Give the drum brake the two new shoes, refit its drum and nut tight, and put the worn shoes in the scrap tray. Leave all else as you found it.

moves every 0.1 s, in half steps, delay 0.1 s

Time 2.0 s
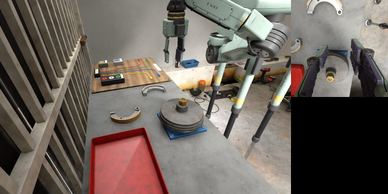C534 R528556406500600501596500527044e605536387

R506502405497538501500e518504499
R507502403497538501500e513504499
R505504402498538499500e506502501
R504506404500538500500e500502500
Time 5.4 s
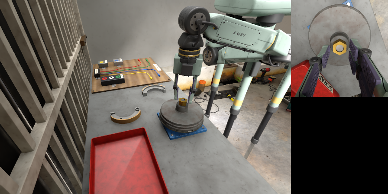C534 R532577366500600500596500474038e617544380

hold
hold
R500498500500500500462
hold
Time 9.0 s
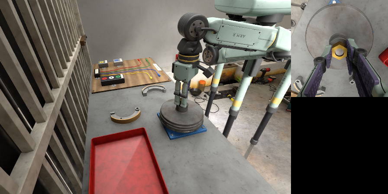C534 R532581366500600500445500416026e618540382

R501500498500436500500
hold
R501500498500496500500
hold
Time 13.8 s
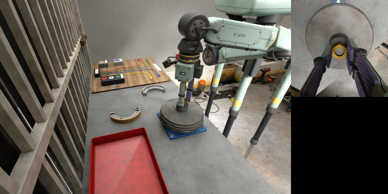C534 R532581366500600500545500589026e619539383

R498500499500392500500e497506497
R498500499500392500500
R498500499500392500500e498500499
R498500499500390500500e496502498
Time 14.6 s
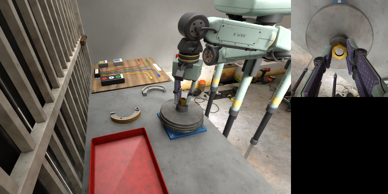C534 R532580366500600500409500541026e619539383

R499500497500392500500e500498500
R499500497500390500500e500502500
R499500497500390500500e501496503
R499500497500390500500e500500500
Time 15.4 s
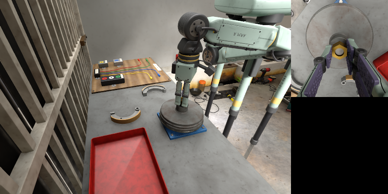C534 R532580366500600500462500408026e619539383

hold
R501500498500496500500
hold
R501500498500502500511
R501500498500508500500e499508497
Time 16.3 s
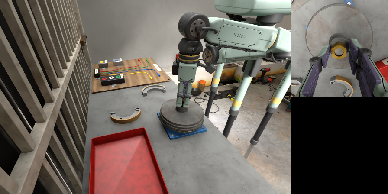C534 R532580365500600500473500404037e618540382

R499500502500590500500
R500500500500610500500e496516494
R500500500500614500500e496504498
R500500500500612500500e498502499
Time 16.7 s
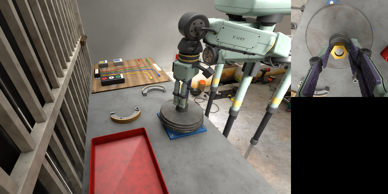C534 R532580366500600500425500434037e618544381

R500500500500612500500e502498501
R500500500500614500500
R500500500500612500500e501494503
R500500500499610502500
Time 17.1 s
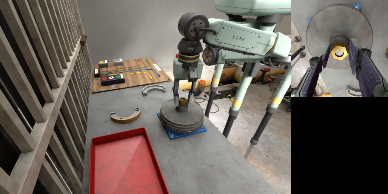C534 R532580366500600500401500512037e617545380

R500498500499612502500e502498501
R500502500500614500500e500498500
R500500500500612500500e498500499
R500500500500612500500e499496502
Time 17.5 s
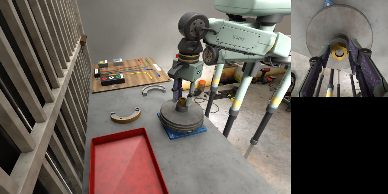C534 R532580366500600500434500575037e618544381

R500500500500614500500
R500500500500614500500e502498501
R500500500500612500500e500500500
R500498500500614500500e501494503
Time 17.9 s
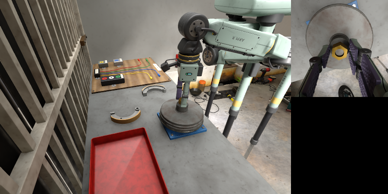C534 R532581366500600500520500598037e617544380

R500502500500614500500e502500501
R500500500500612500500e501504498
R500500500500614500500e502500501
R500500500500614500500
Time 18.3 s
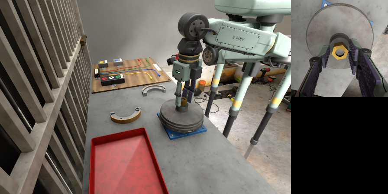C534 R532580366500600500586500550037e617544380

R500500500500612500500e501494503
R500500500500612500500
R500498500500604500463e500500500
R500502500500572500500
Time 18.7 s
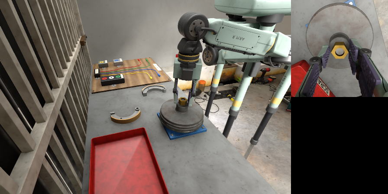C534 R532580365500600500598500479037e617544380

R500500500500538500500
R500500500500520500500
R500500500500506500500
R500500500500462500500e506484507
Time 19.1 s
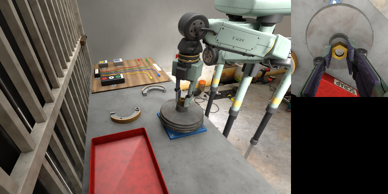C534 R532581366500600500577500436027e617546380

R500500500500418500500
R500500500500396500500
R500500500500392500500e504476510
R500500500500392500500e501494503
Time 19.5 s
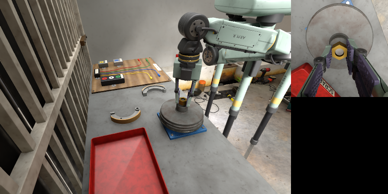C534 R532580366500600500596500471026e618541382

R500500500500392500500
R498500499500392500500e498500499
R498500499500390500500
R498500499500392500500e498502499
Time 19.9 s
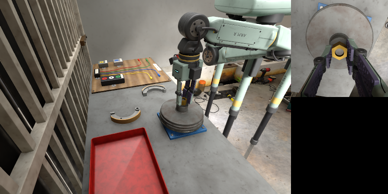C534 R532580366500600500582500557026e619539383

R498500499500392500500e498502499
R498500499500392500500e497508497
R498500499500392500500e499504497
R498500499500390500500e498500499
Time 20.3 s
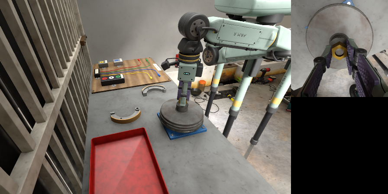C534 R532580366500600500517500599026e619539383

R498500499500390500500e498500499
R498500499500392500500e499496502
R498500499500390500500e498502499
R498500499500390500500e498502499
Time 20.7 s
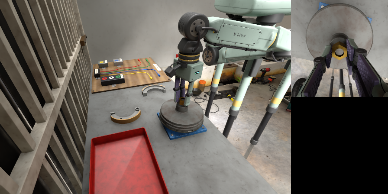C534 R532580366500600500441500581026e619539383

R499500497500392500500e498502499
R499500497500390500500e499494502
R499500497500390500500e499504497
R499500497500390500500e498500499
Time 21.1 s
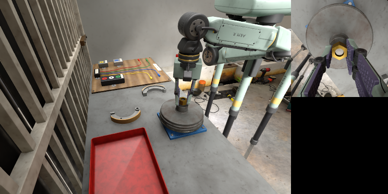C534 R532580366500600500401500513026e618539383

R499498497500390500500e500500500
R499498497500390500500e500500500
R499498497500390500500e501496503
R501498498500390500500e501496503
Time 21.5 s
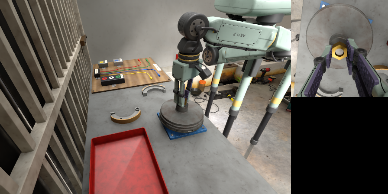C534 R532580366500600500422500437026e618539383

R501498498500396500500e501494503
R501500498500434500500
R500500500500476500500
hold
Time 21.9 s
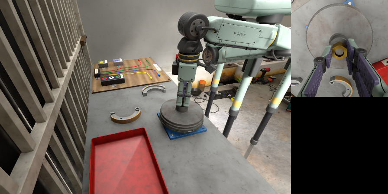C534 R532580366500600500479500402026e619538383

hold
R501500498500506500511
R501500498500514500500
R500500500500516500500
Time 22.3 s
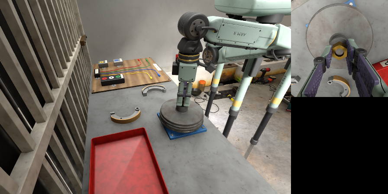C534 R532580366500600500479500402026e619538383

R499500502500522500500
R500500500500556500500
R500500500500592500500
R498500499500608500500
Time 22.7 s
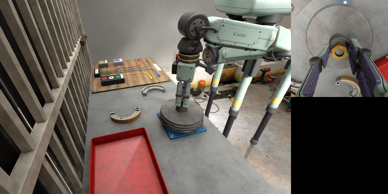C534 R532580366500600500456500410037e618540382

R500500500500610500500e498514495
R500500500500612500500
R502500501500612500500e500500500
R500500500500614500500e502496501
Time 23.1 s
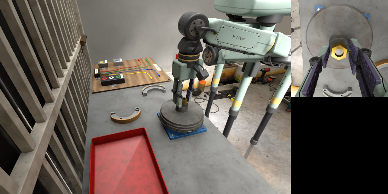C534 R532580366500600500405500470037e617544380

R500498500500612500500e500500500
R500500500500612500500e502498501
R500502500500610500500
R500500500500612500500e501494503
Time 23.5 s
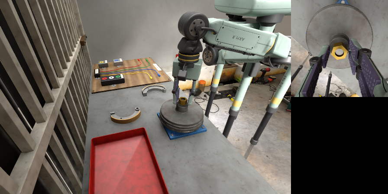C534 R532580366500600500414500551037e617544380

R498500499500612500500
R500498500500612500500e501494503
R500500500500614500500e502498501
R500500500500614500500e500500500
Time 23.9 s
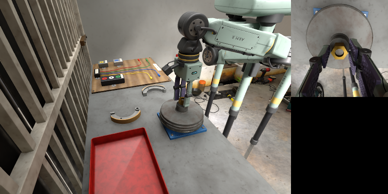C534 R532580366500600500469500595037e617544380

R500502500502614501500e502500501
R500500500500614500500
R500498500500612500500e502498501
R500500500500614500500e500500500
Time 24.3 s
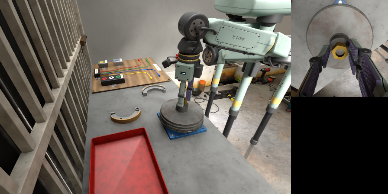C534 R532580366500600500550500587037e617545380

R500500500500612500500e504498502
R500502500500612500500e502498501
R500500500500612500500e500500500
R500500500500612500500e502500501
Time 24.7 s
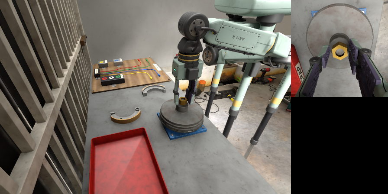C534 R532580366500600500599500510037e618544381

R500500500500608500463
R500500500500574500500
R500500500500536500500e501506498
R500500500500518500500
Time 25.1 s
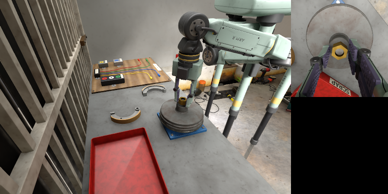C534 R532580366500600500582500443033e617546380

R500500500500506500500
R500500500500464500500
R500500500500418500500
R500500500500398500500
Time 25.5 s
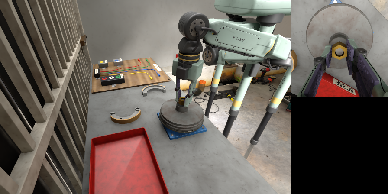C534 R532580366500600500584500445026e617545380

R500500500500390500500
R500500500500390500500e501478509
R500500500500390500500e500488504
R498500499500390500500e499496502
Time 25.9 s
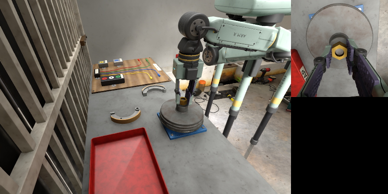C534 R532580366500600500598500519026e618540382

R498500499500392500500e498502499
R498500499500392500500e498502499
R498500499500392500500e498500499
R498500499500390500500e500498500
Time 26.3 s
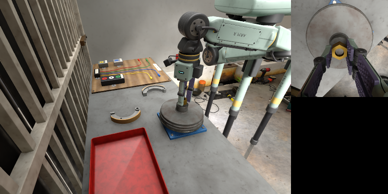C534 R532580366500600500554500584026e618539383

R498500499500390500500e499506497
R498500499500392500500
R498500499500392500500e500500500
R498500499500390500500e501504498
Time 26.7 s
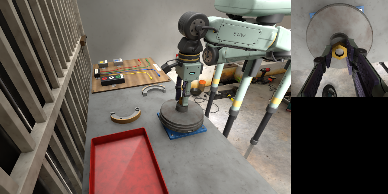C534 R532580366500600500477500597026e618539383

R498500499500390500500e499504497
R498500499500390500500e500500500
R499500497500390500500e500500500
R499500497500392500500e498502499
